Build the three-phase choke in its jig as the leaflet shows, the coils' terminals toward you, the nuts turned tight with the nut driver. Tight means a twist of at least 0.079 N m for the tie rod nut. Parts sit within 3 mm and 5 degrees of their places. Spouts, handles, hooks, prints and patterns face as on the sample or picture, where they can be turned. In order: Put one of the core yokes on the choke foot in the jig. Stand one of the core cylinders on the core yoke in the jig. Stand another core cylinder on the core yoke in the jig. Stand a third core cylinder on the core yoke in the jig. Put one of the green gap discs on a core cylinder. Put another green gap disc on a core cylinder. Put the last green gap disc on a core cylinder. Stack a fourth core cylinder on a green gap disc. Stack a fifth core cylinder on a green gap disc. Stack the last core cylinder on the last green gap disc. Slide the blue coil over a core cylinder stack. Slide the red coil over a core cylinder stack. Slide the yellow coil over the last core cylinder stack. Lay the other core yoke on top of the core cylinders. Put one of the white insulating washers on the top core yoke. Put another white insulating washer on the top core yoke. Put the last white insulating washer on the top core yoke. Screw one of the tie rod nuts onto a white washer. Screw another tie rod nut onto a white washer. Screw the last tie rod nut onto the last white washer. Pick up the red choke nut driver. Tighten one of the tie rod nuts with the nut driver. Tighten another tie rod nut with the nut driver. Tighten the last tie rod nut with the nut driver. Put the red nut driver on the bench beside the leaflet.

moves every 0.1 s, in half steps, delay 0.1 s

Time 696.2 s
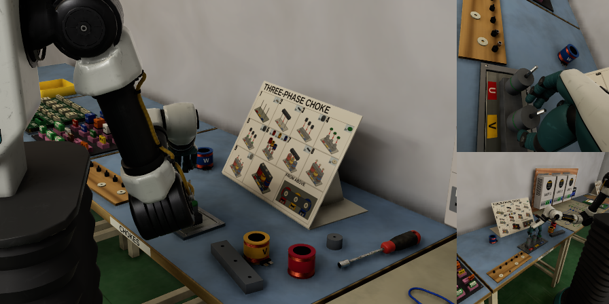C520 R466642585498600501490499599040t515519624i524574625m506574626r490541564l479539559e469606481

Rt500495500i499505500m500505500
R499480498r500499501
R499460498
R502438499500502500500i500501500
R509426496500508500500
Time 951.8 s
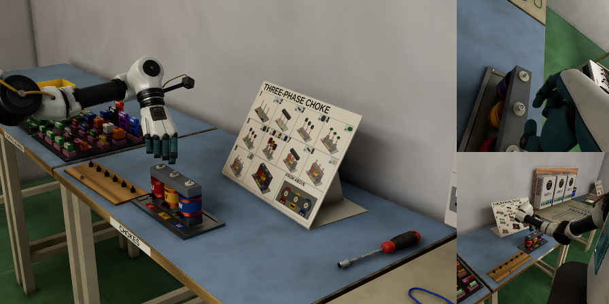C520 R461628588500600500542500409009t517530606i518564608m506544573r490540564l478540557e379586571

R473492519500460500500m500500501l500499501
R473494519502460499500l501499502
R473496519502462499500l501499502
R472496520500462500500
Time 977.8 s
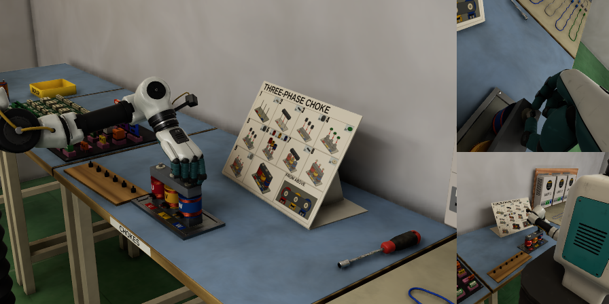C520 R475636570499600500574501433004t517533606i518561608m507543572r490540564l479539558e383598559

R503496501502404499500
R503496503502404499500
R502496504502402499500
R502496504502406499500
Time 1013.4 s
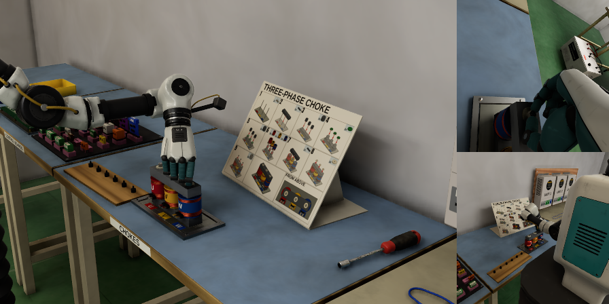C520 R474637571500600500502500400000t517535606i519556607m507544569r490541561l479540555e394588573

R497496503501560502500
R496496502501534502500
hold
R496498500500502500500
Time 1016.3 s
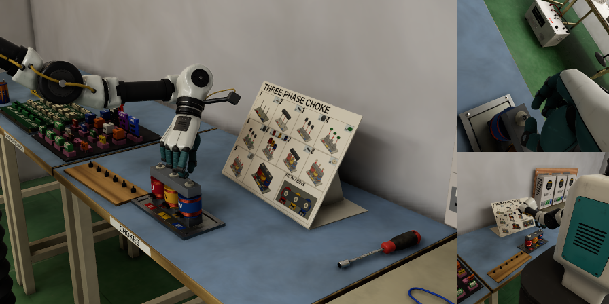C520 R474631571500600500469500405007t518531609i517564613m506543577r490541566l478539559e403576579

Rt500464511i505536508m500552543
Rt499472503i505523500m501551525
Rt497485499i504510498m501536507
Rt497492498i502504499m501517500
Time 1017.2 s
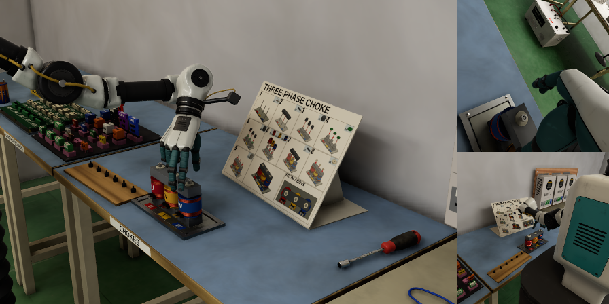C520 R474631571499600501469500405096t515488623i523606624m506606625r490541566l478539559e404576579

R507498477517472514500t500516501i500486501m500487500
R507496477519470513500t500513500i500488500m500487500
R508494479520468511500t500514500i500489500m500488500
R508494479518466511500t500507500i500489500m500488500
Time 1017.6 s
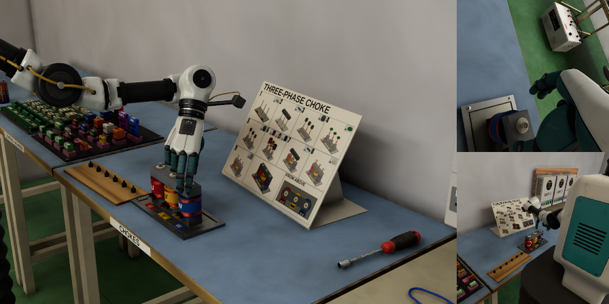C520 R476631567490599511486509401070t515506624i523591626m506592625r490541566l478539559e404577574

R506492480518466511500t500506500i500490500m500489500
R506492480518466510500t500503500i500495500m500495500
R505494478517464508500t500499500i501500500m500500501
R503494479517464508500t500504500i500498500m500499500r500500499l501500499
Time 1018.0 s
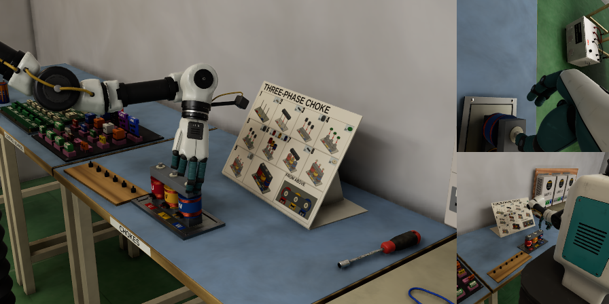C520 R478630563476595521512524404048t515515624i523579626m506578625r490541566l478539559e405578566

R503492479516464506500t500502500i500498500r500500501l500500501
R502492481516464506500t500504500i500497500m500497500r500500499l501500500
R502492481515464504500t500499500i500499500m500499500r500500501l500500501
R501492482515464504500t500499500
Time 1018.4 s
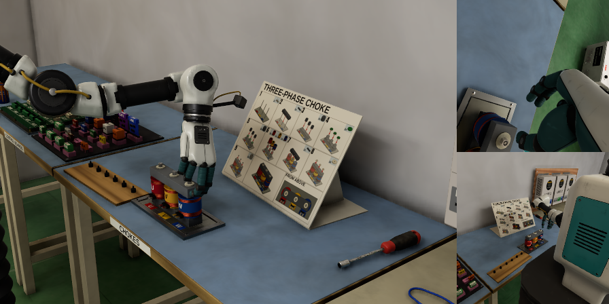C520 R479629558466591524535536414044t515518624i524577626m506577625r490541565l479539559e405578559

R498492481512464503500t500499500
R499492483514462502500
R498492486514462502500
R498492486512462501500
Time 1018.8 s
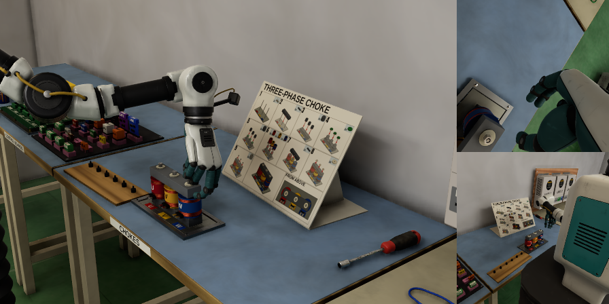C520 R479629555457588522556545430045t515517624i524577626m506577625r490541566l479539560e404578552

R498492486511462499500
R498492486513462499500
R497492488513462499500
R495492489511462499500
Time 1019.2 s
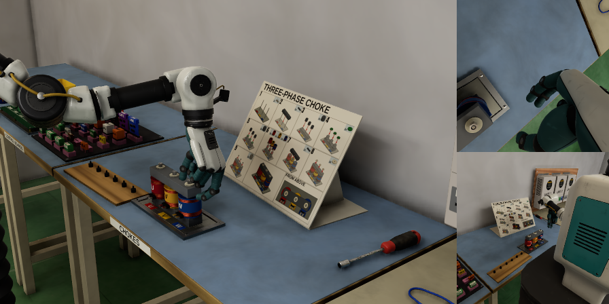C520 R479628552452586518570550449045t515517624i524577626m506577625r490541566l479539560e404578547

R495490489510462498500
R497490488510462498500
R496490491509462496500
R496490491509460496500
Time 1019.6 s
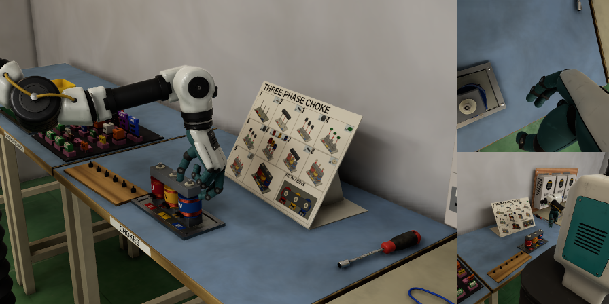C520 R479627549449585510582552474045t515517624i524577626m506577625r490541566l479539560e403578541

R494490492509460496500
R495488494507462497500
R494488496506462495500
R494488496507462492500
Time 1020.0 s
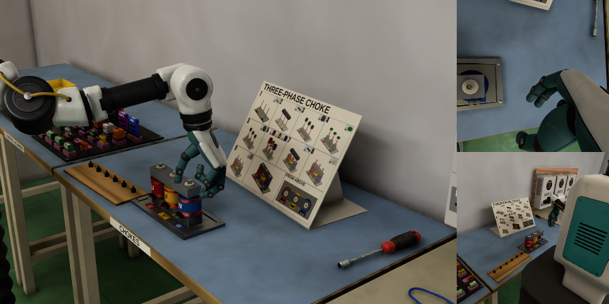C520 R478625547450586501586550502045t515517624i524577626m506577625r490541566l479539560e402577536

R494488496507462492500
R494486496506462493500
R496486500506462493500
R496488500506462493500
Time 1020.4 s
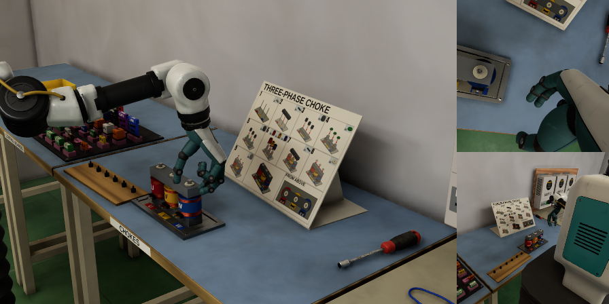C520 R478624546455589491585545529045t515517624i524577626m506577625r490541566l479539560e400576530

R495486502506462493500
R493486503506460493500
R493486503507460490500
R493486503507462490500
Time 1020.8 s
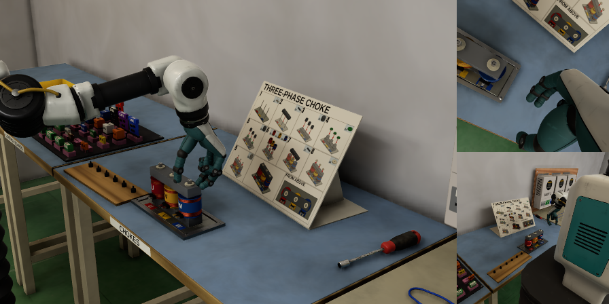C520 R478621546465592482573539556045t515517624i524577626m506577625r490541566l479539560e399574525

R491484504505462491500
R493486508505462491500
R492486510506462489500
R492486510506462489500
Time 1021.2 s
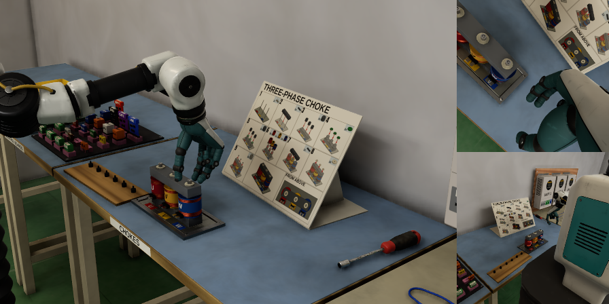C520 R477620546476594478559532574045t515517624i524577626m506577625r490541566l479539560e398572522

R489486509505462491500
R490484511505462491500
R489484514506462489500
R488486517506462489500
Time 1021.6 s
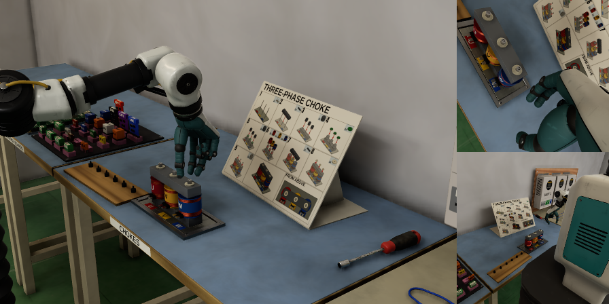C520 R476617548489597477539526589045t515517624i524577626m506577625r490541566l479539560e397570518

R487486515506462489500
R488486517506464489500
R492488510504478494500
R494494505
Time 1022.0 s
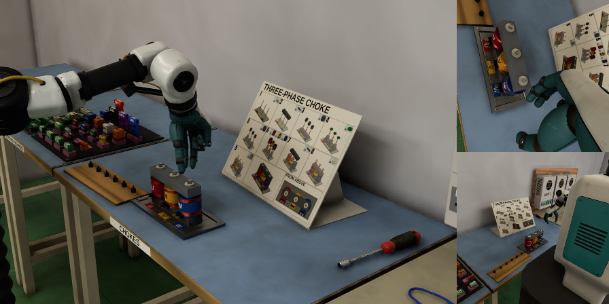C520 R475615552504598480515520597045t515517624i524577626m506577625r490541566l479539560e396568515

hold
hold
R493492508502484495500
R488488517504470489500
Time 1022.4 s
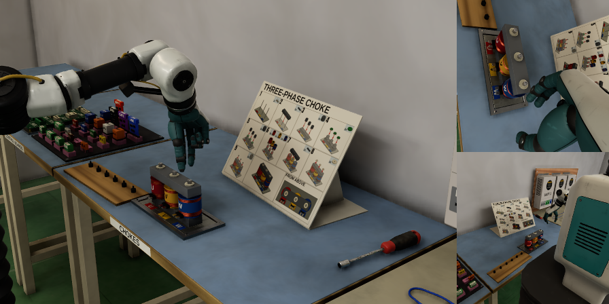C520 R474615552505598480512519597045t515517624i524577626m506577625r490541566l479539560e396568514

R483484521507462486500
R481484522508462488500
R480484524508462488500
R479486525508462488500
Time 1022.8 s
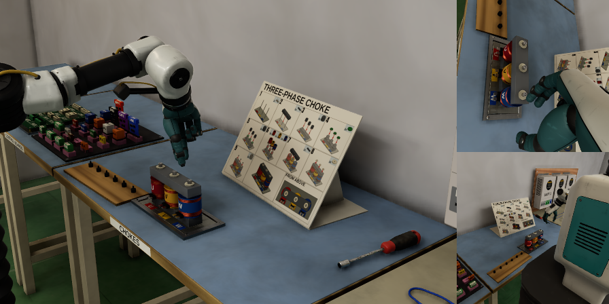C520 R472613556517598487489515598045t515517624i524577626m506577625r490541566l479539560e395565511

R477486526508464488500
R475486527508464490500
R476486524508466490500
R478488523507470490500
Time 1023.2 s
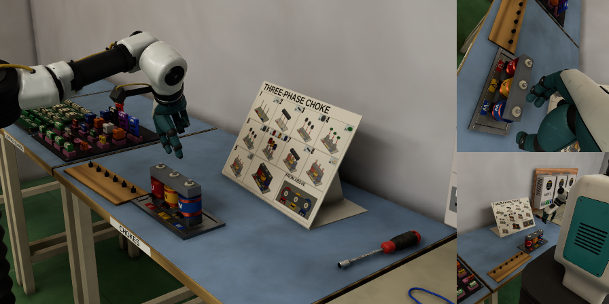C520 R468610563529596500462511592045t515517624i524577626m506577625r490541566l479539560e394562508

R486492513505484496500
R494496505502494499500
R498498501
hold
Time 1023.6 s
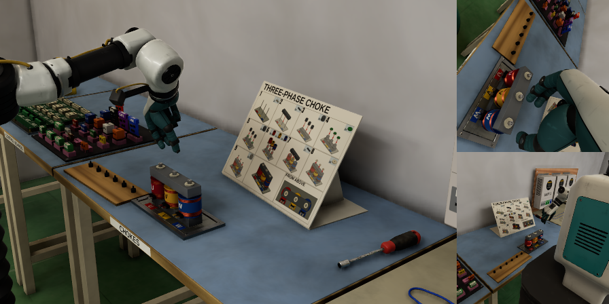C520 R466609565532595506452510587045t515517624i524577626m506577625r490541566l479539560e394561507

hold
B500498501
B500495502
B500491503
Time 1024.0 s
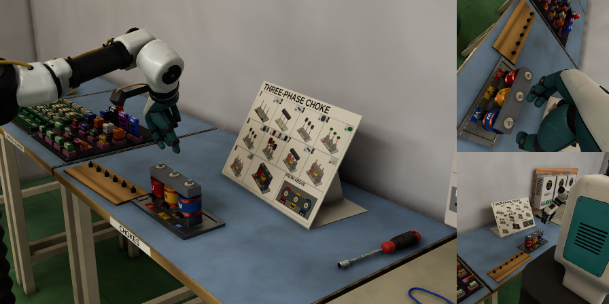C520 R466609565532595506452510587045t515517624i524577626m506577625r490541566l479539560e394562507

B500486504
B500482506
B501479508
B501475509
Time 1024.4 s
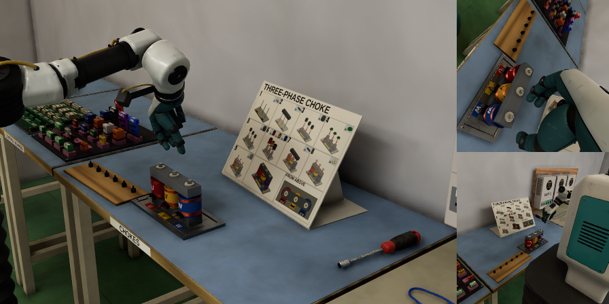C520 R469609562531595506451510587045t515517624i524577626m506577625r490541566l479539560e399562504

B501472510
B501469511
B502466512
B502462513
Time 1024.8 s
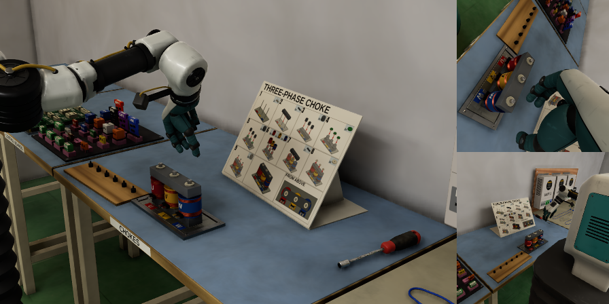C520 R479609558531595508448510585045t515517624i524577626m506577625r490541566l479539560e412562495

B501460514
B501458515
B502455516
B502453517
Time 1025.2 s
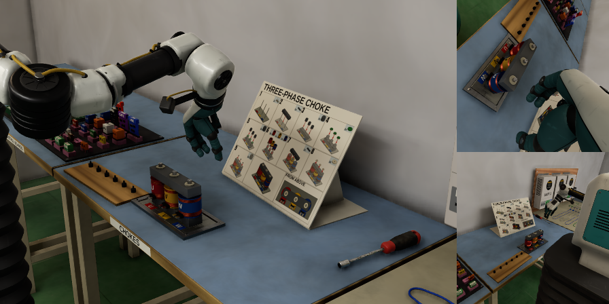C520 R490609552531595509445510583045t515517624i524577626m506577625r490541566l479539560e423562489

B502452517
B502451517
B503449518
B502449518
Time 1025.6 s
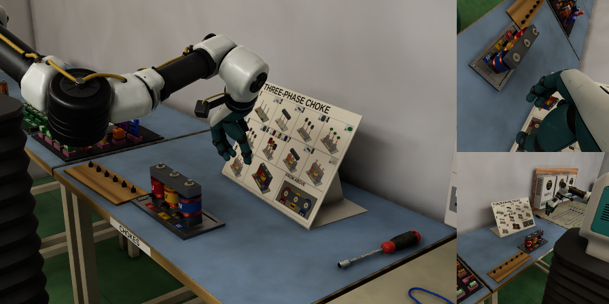C520 R505609545530595510441510580045t515517624i524577626m506577625r490541566l479539560e442562479

R497496503 B502448519
B502449518
B503448518
B502448518
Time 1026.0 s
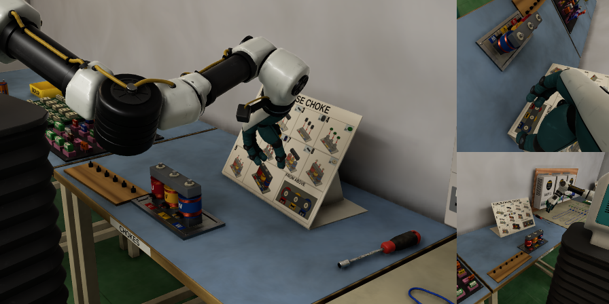C520 R521609539530595512437510577045t515517624i524577626m506577625r490541566l479539560e462562469

B502450518
B502451518
B502452517
B502454516
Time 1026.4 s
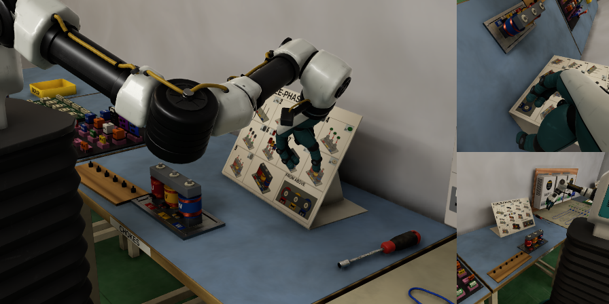C520 R540609533529595514432510573045t515517624i524577626m506577625r490541566l479539560e487562459

B502456515
B502458515
B502461514
B501464513
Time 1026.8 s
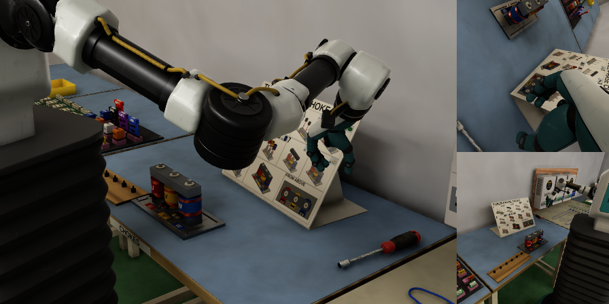C520 R553609530528595515429510570045t515517624i524577626m506577625r490541566l479539560e501562454

B501467512
B501470511
B501473509
B501476508
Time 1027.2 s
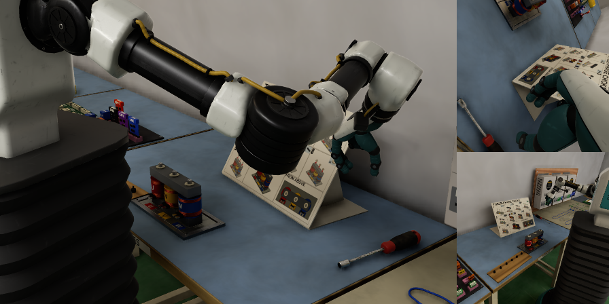C520 R564609527528595516427510567045t515517624i524577626m506577625r490541566l479539560e515562450

B501480507
B501484506
B500488505
B500491503
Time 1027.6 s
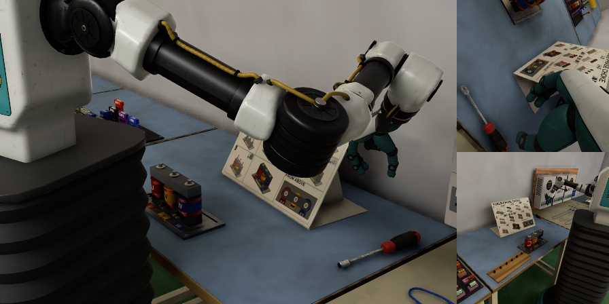C520 R572609526527595517425510566045t515517624i524577626m506577625r490541566l479539560e525562447

hold
hold
hold
hold
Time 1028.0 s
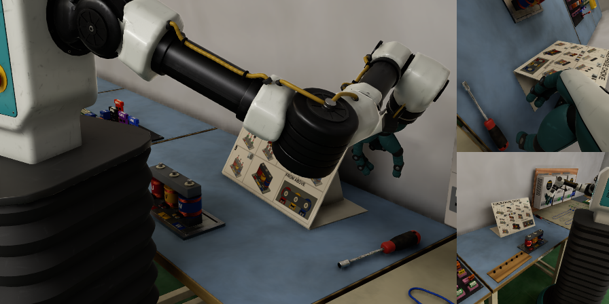C520 R573609526527595517425510565045t515517624i524577626m506577625r490541566l479539560e526561447

hold
hold
R505514506499510498500
R512532517497522499500
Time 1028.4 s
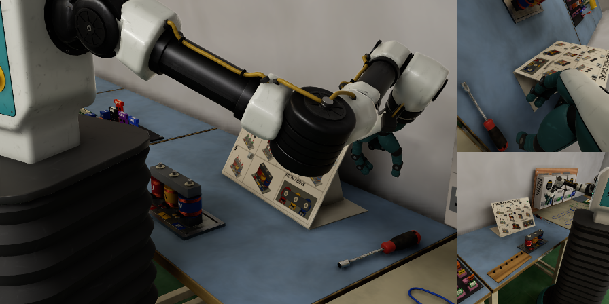C520 R573609526527595517425510565045t515517624i524577626m506577625r490541566l479539560e526562447

R521556526497530499500
R528574533497534497500
R532588536497534497500
R533592538497534497500
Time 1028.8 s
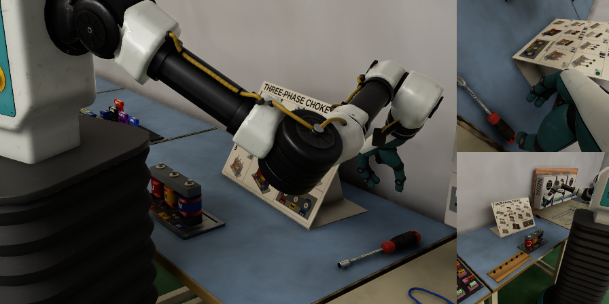C520 R578620530531595509439512578045t515517624i524577626m506577625r490541566l479539560e522574455

R531592534497534497500
R527584530496532495500
R519566522496526495500
R511542515497520497500
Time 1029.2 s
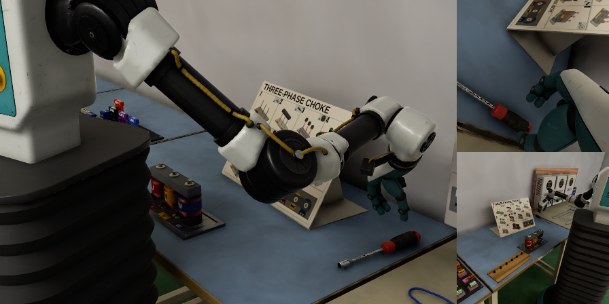C520 R585641537532595498462515591045t515517624i524577626m506577625r490541566l479539560e515586475

R505518506499512498500
hold
R497496497
hold
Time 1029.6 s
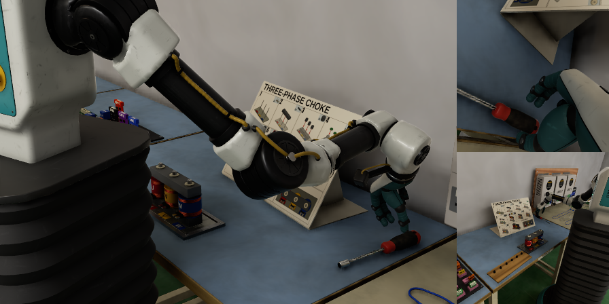C520 R586646539533594495468516593045t515517624i524577626m506577625r490541566l479539560e514587478

R497498499
R496506495500504500500
R491516491500506500500
R491526491
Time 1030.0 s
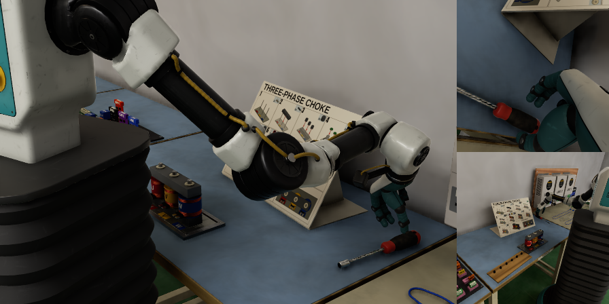C520 R586647538533594494470516594045t515517624i524577626m506577625r490541566l479539560e513588477

R494528496
R496528500
R496524502
R498516501
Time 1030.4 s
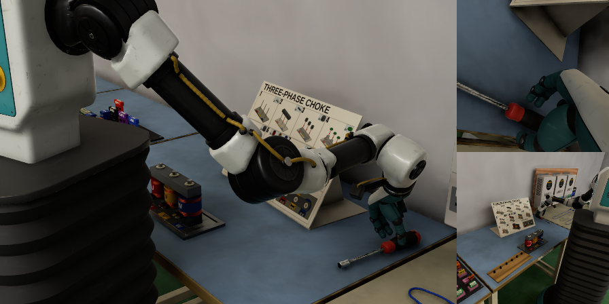C520 R585653537533594494471516594045t515517624i524577626m506577625r490541566l479539560e512589478

R497510499
R497504499
hold
hold
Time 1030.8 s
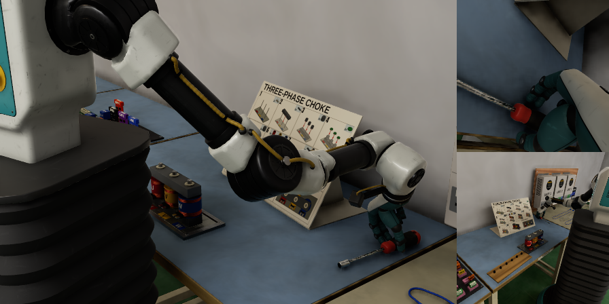C520 R585656537533594494471516594045t515517624i524576626m506577625r490541566l479539560e512589480

Rt500505500i500495500m500495500
hold
Rt500505500i500495500m500495500
Rt500504500i500494500m500495500
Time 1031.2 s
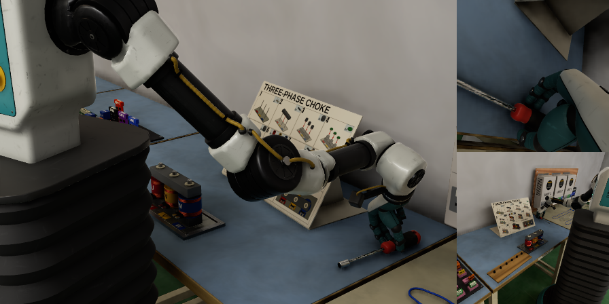C520 R585656537533594494471516594035t515521624i524572626m506572625r490541566l479539560e512589480

Rt500504500m500495500
Rt500504500i500494500m500495500
Rt500504500i500494500m500495500
Rt500504500i500494500m500495500
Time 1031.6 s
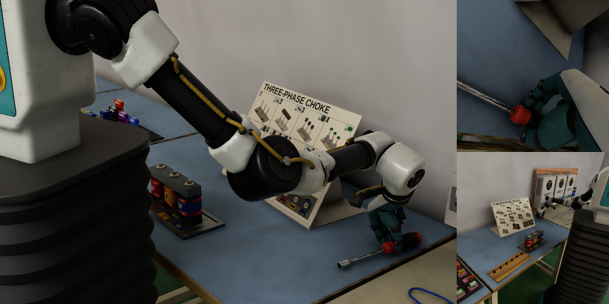C520 R585656537533594494471516594025t515525624i524564626m506567626r490541566l479539560e512589480

Rt499500500i500494500m500499500
Rt500499500i500494500
Rt500507499i500497499m500496499
Rt502519495i499494497m500491497r500500497l500500498
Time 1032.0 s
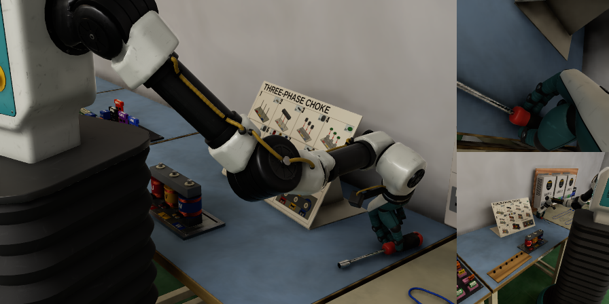C520 R585656537533594494471516594022t515524625i524559626m506565626r490541566l479539560e512589480

Rt503529490i498490495m499487494l501500497
R497496499t503530489i497487495m499486494r500500497
Ri498486495r500500497l501501497
Ri498486495m499485493r500500497
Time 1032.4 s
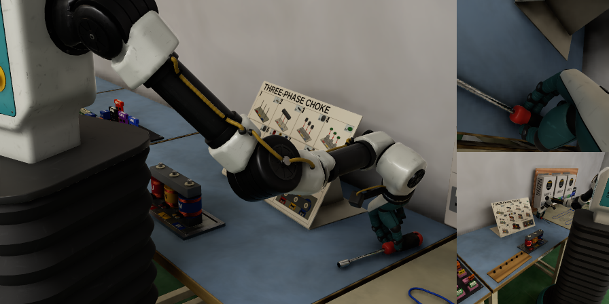C520 R585656537533594494471516594019t515528624i523560625m506564626r490540563l479539557e512589480

Rr500500497l500500498
Rr500500497l500500498
hold
Rm500484493r500501497l500501498
hold
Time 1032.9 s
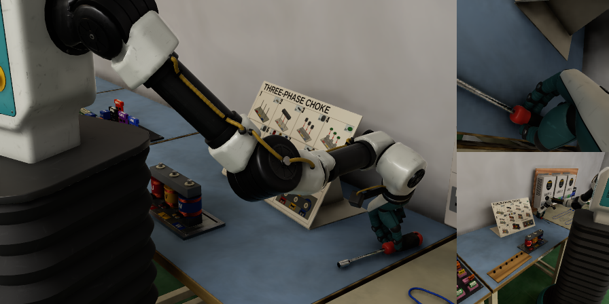C520 R585656537533594494471516594019t515528624i524560625m506564626r490540559l479540554e512589480

R496496500499502498500
R487492500500510500500r500501499l500501498
R476488500502518499500
R466488502502526499500
